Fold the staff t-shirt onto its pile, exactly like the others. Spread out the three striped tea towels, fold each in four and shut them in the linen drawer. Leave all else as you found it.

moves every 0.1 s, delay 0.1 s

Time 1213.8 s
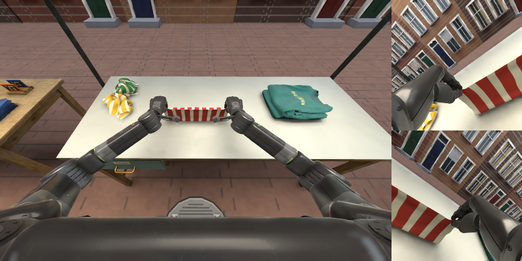C554 R541629380500584554500446584000t514540625i521552626m502549626r488547622l472549609e598607277 L457629380500584554500554416000t515461625i520448626m505451625r488453622l472451609e399606278 E500554

R500516477501500500500 L500515477501500500500
R500516477 L500516477501500500500
R500515477501500500500 L500516477501500500500
R500515477502500500500 L500515477501500500500e495506482
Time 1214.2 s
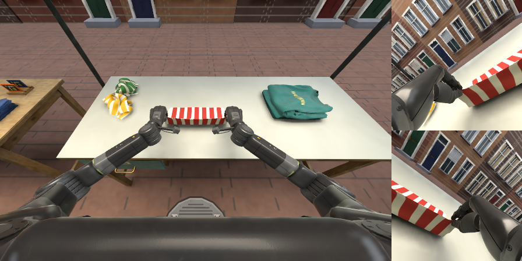C554 R541637369500583555500445583000t514540625i521552626m502549626r488547622l472549609e600612267 L457637370500583555500555417000t515461625i520448626m505451625r488453622l472451609e397611268 E500554

R500515476 L500515477501500500500e495505482
R500515476 L500515476501500500500e496505482
R500514476501500500500e505503483 L500514476501500500500e497505481
R500514476 L500514476501500500500e497505481
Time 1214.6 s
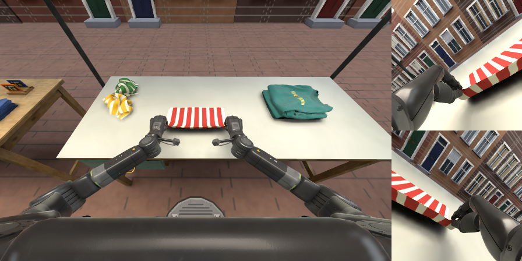C554 R541643361500582557500443582000t514540625i521552626m502549626r488547622l472549609e601614261 L457643361500583556500556417000t515461625i520448626m505451625r488453622l472451609e396612263 E500554

R500513477501500500500 L500514477501500500500e497504481
R500514476 L500514476501500500500e497504481
R500514476 L500513476e497503481
R499513476501500500500 L500512476e497503482
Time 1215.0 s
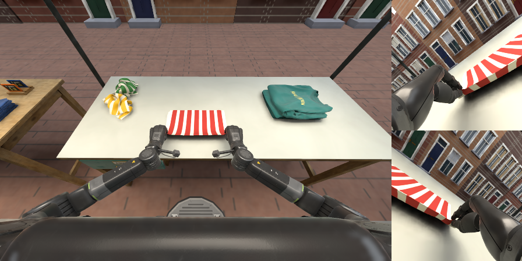C554 R541650350500582558500442582000t514540625i521552626m502549626r488547622l472549609e603616251 L457650350500582558500558418000t515461625i520448626m505451625r488453622l472451609e394615253 E500554

R500512476 L500512476501500500500e497502482
R500510480 L500510480
R500506486 L500507486
R500503493 L500504493
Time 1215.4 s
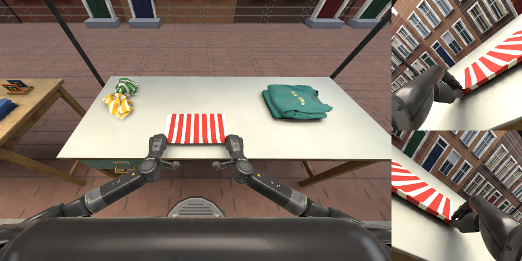C554 R541654342500581559500441581000t514540625i521552626m502549626r488547622l472549609e603616246 L457653342500581559500559419000t515461625i520448626m505451625r488453622l472451609e393615248 E500554

hold
R500500501
hold
hold
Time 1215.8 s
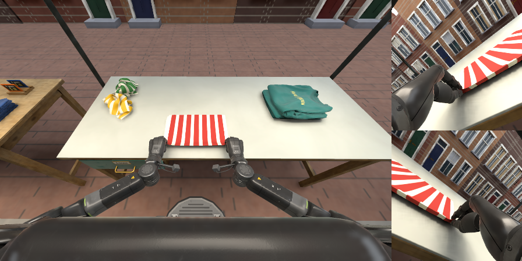C554 R541655340500581559500441581000t514540625i521552626m502549626r488547622l472549609e603616244 L457655340500581559500559419000t515461625i520448626m505451625r488453622l472451609e393615246 E500554

hold
hold
R500500502 L500500502
hold
hold
R500500501 L500500501
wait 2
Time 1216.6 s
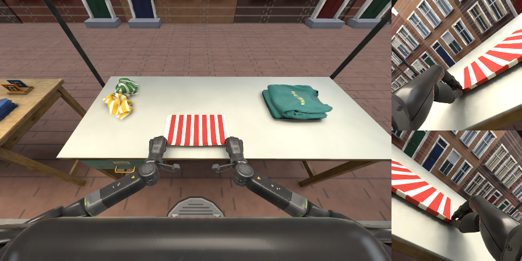C554 R541655340500581559500441581000t514540625i521552626m502549626r488547622l472549609e603616245 L457655341500581559500559419000t515461625i520448626m505451625r488453622l472451609e393615247 E500554

Rt504530486i499484493m503492496r500502500l500502500 Lt503471486i499518492m500505496r499498500l500498500
R501499499t502512494i500497497m502502498r499506501l499508501 L499499499t502488494i500504497m500495499r500493500l499493501
Rt500491499i498512500m502516499r499519500l499520501 Lt500508499i501488500m500484501r500484500l499483501
R501499499t499483500i496517500m501517499r500520500l501520500 L499499499t500515500i501484499m500486500r500483500l500481500
R501499499t500479501i498516500m501516500 L499499499t500518501i500483500m500486501r500489500l501488499
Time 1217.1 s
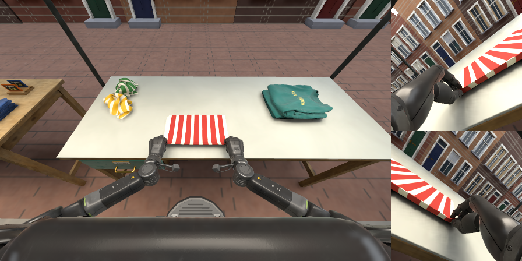C554 R541655340500581559500441581004t515539623i522558625m504558625r487559622l471563611e603616245 L456655340500581559500559419006t515462623i521443625m504440625r488442622l471439610e393615246 E500554

R501499499t500489500i499509499m500508500r501507500 Lt500511501i500491500r500491500l501494499
R501499499t500497500i499503500m500503500 L499498499t500503500l501497499
hold
R500498499i500499500 Li500501500
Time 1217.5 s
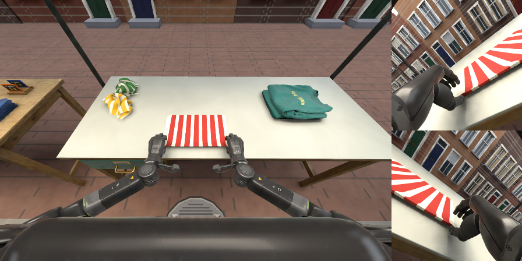C554 R541654340500581559500441581031t515524624i521570625m504570625r488570622l473572610e604616244 L456654340500581559500559419031t515477624i521430625m504431625r487432622l472430609e393615246 E500554

Ri500499500 L499499499l500499500
R501499499
L499499499
R501499500
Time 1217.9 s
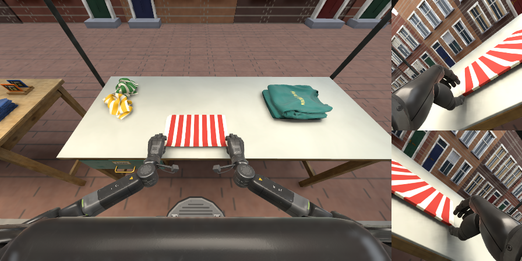C554 R542654339500581559500441581031t515524624i521569625m504570625r488570622l473572610e604616244 L456654339500581559500559419030t515476624i521431625m504430625r487430622l472428609e392614246 E500554

R501498500 L499499500
L500499500
L500499500
hold
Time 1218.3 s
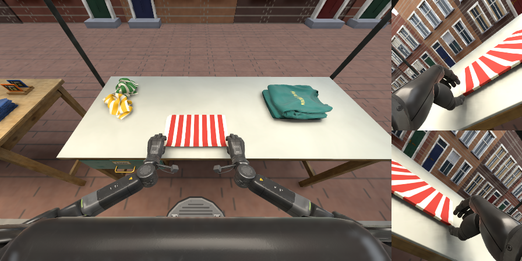C554 R542654339500581559500441581031t515524624i521569625m504570625r488570622l473572610e605615244 L456654339500581559500559419030t515476624i521431625m504430625r487430622l472428609e392614245 E500554

hold
R508496493499500500500 L493496493499500500500
R517491485498500500500 L484491486498500500500
R525485483496500500500 L476485484496500500500
R528480486495499500500 L472480486495501500500
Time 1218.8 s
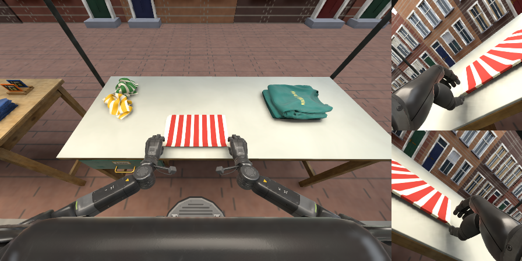C554 R545652336500582557500443582031t515524624i521569625m504570625r488570622l473572610e608612241 L453652336500582558500558418030t515476624i521431625m504430625r487430622l472428609e389612243 E500554

R528475493494498500500 L470475493494502500500
R525472500493496500500e532458509 L471472499493504500500e466455506
R522467506492495499500e530454514 L472467503492504501500e466449509
R520466507493496499500e525455513 L474465503492504501500
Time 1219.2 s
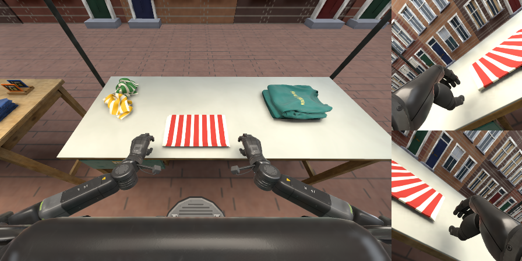C554 R558641332498587549497451587031t515524624i521569625m504570625r488570622l473572610e624593243 L439641332502587549496549413030t515476624i521431625m504430625r487430622l472428609e372591244 E500554

R515469507494497500500e518464509 L479469502494504500500
R510476506496497500500e512473507 L485476501496503500500
R504486503498498500500 L492487500
hold
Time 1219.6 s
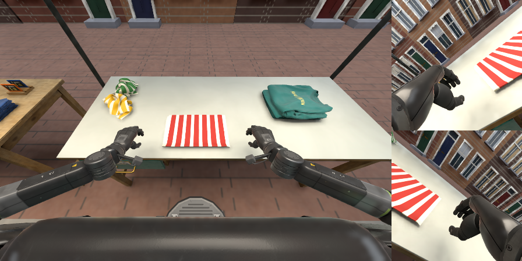C554 R563629334497590543492457590031t515524624i521569625m504570625r488570622l473572610e630581246 L432629332504590542492543410030t515476624i521431625m504430625r487430622l472428609e365576244 E500554

R500499501 L500499500
hold
hold
L493501489501499500500t500501500i500499500m500499500r500499500l500499500
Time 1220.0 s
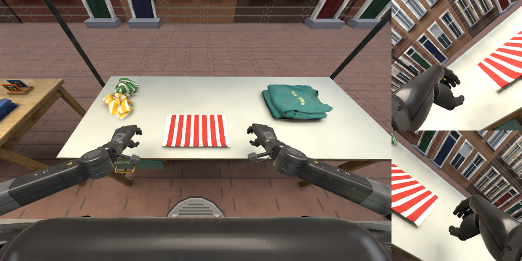C554 R563629334496590542492457590031t515524624i521569625m504570625r488570622l473572610e630581246 L431629332504590542492543410030t515476624i521431625m504430625r487430622l472428609e365576244 E500554

L485503476503498500500
L477506465505497500500i500499500
L475509460506497500500
L474512460507496500500
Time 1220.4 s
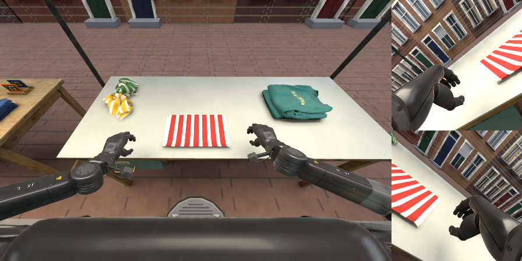C554 R563629334496590542492457590031t515524624i521569625m504570625r488570622l473572610e630581246 L424631321502588547495547412032t515477624i521430625m504429625r487429622l472427609e363567240 E500554

L475514465507496499500
L474518471507497499500
L474522475506498500500
R500500501 L473528477506499500500
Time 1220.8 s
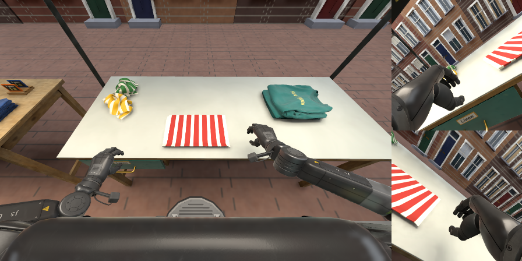C554 R563629334496590543492457590031t515524624i521569625m504570625r488570622l473572610e630581246 L413637307501583556499556417032t515477624i521430625m504429625r487429622l472427609e361556238 E500554

L473534479506499500500
L474541482506500500500
L477544486506500500500
L481546491505500500500
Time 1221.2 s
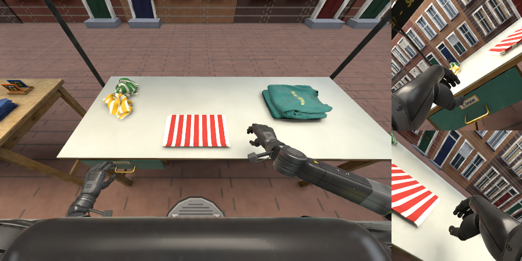C554 R563629334496590543492457590031t515524624i521569625m504570625r488570622l473572610e630581246 L402654298501576564500564424032t515477624i521430625m504429625r487429622l472427609e363568233 E500554

L486545497503499501500
L491545505
L493543511500500500500
L496536512500500500500e515532502
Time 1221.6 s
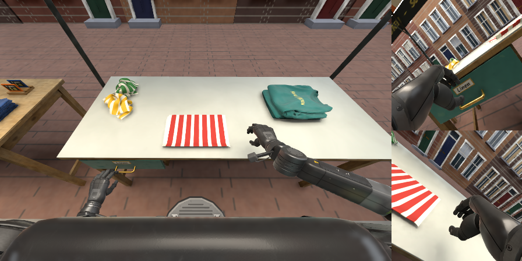C554 R563629334496590543492457590031t515524624i521569625m504570625r488570622l473572610e630581246 L397673299500574567500567426032t515477624i521430625m504429625r487429622l472427609e369585228 E500554

L498527510
L500514507
L500504503
hold
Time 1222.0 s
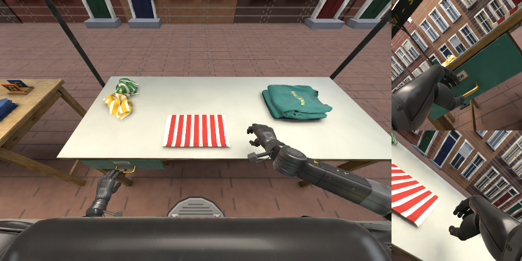C554 R563629334496590543492457590031t515524624i521569625m504570625r488570622l473572610e630581246 L396681302500574567500567426032t515477624i521430625m504429625r487429622l472427609e373592229 E500554

hold
hold
L500502504
L499505507
L499508509
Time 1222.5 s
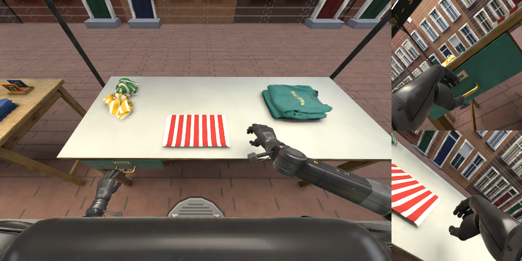C554 R563629334497590543492457590031t515524624i521569625m504570625r488570622l473572610e630581246 L396681302500574567500567426032t515477624i521430625m504429625r487429622l472427609e373592230 E500554

L499510510
L499511511
L499510512
L500510511
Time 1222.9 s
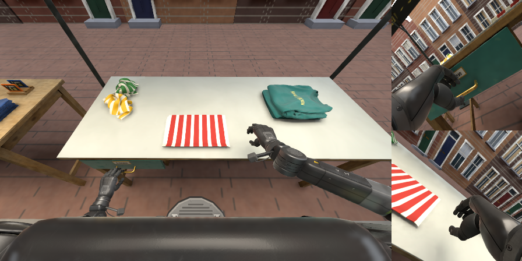C554 R563629334496590543492457590031t515524624i521569625m504570625r488570622l473572610e630581246 L396685306500574567500567426032t515477624i521430625m504429625r487429622l472427609e375596231 E500554

L500510511
L500512511
L500511511
L500509508
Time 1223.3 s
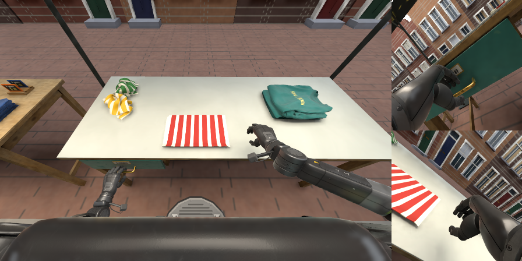C554 R563629334496590543492457590031t515524624i521569625m504570625r488570622l473572610e630581246 L395690311500574567500567426032t515477624i521430625m504429625r487429622l472427609e378601233 E500554

L500506506
hold
L500500502
hold
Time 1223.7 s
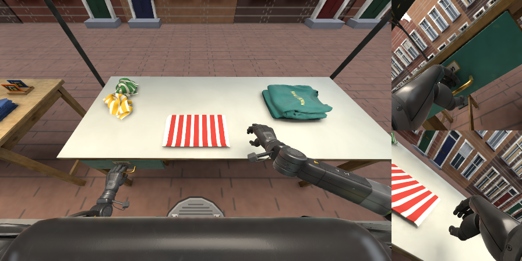C554 R563629334497590543492457590031t515524624i521569625m504570625r488570622l473572610e630581246 L395692313500574567500567426032t515477624i521430625m504429625r487429622l472427609e380604235 E500554

hold
Lt500495500i500505500m500505500r500506500l500505500
hold
Li500505500m500505500r500506500l500505500
Lt500496500i500506500m500505500r500506500l500505500
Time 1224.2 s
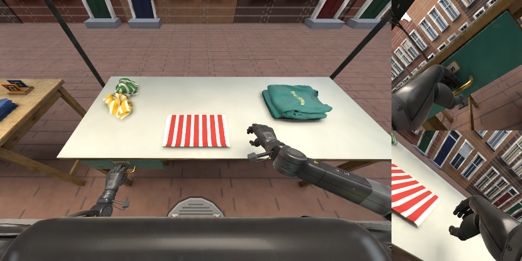C554 R563629334497590543492457590031t515524624i521569625m504570625r488570622l473572610e630581246 L395692313500574567500567426024t515473624i521434626m504434625r487435622l472432609e380604235 E500554

Li500505500m500505500r500506500l500505500
Lt500496500i500506500m500505500r500506500l500505500
Lt500496500i500506500m500505500r500506499l500505500
Lt500496500i500506500m500505500r500506499l500505500
